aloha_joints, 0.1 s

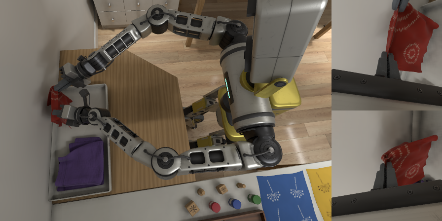R joints 89 21 -107 55 -130 13 -30, 757 -107 980, 85 34 -39, -41 -3 -91, 3. L joints 86 6 -101 49 30 -29 -10, 750 2 980, 89 -24 -39, -40 -2 -91, 3. Torso joints 391. Base. Camera 397 251 1688, -11 -31 -94, -99 8 8
[1.493, 0.102, -1.762, 0.862, 0.532, -0.509, -0.181, 0.03, 1.551, 0.373, -1.868, 0.963, -2.271, 0.228, -0.518, 0.03, 0.391, 0.000, 0.000, 0.000]

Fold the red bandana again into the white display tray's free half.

[1.527, 0.114, -1.752, 0.888, 0.581, -0.532, -0.223, 0.02, 1.603, 0.379, -1.901, 0.983, -2.195, 0.238, -0.552, 0.03, 0.372, 0.000, 0.000, 0.000]
